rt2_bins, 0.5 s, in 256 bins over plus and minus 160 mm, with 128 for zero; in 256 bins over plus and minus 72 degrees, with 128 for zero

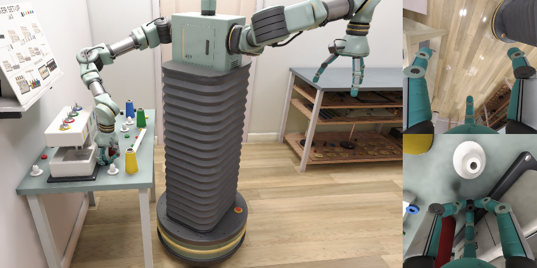R 475 -214 19, 9 -11 -99, 63 -77 14, 18, tips 0 -16 147, 16 9 147, -14 8 147. L 164 587 440, 0 0 -100, 0 -100 0, 142, tips 0 82 147, 71 -41 147, -71 -41 147. Base. Camera 1150 662 698, -76 -46 -46, -53 85 3

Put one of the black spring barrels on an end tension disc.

0 128 128 128 128 128 128 255 128 134 124 120 123 123 136 124 122 128 128 128 128 128 128 0 128 128 128 128 128 128 128 128 128 128 128 128
